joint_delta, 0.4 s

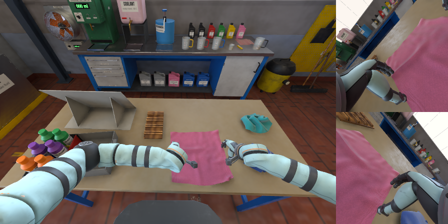R joints 13 65 -44 122 38 -68 82, 375 -288 905, -1 0 -100, 100 2 -1, 62, tips 13 3 105, 18 77 105, 3 77 105. L joints 51 17 -80 103 49 -111 129, 365 -36 905, -1 0 -100, -100 1 1, 59, tips 13 -3 105, 18 -73 105, 4 -76 105. Torso joints 372. Base. Head 0 45. Camera 85 -2 1504, 69 0 -72, 0 -100 0

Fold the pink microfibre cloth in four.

R520500504492526491494483t500509499i500491500m500490500 L512504514492510510482486t500493500i500506500m500508500 B500500500
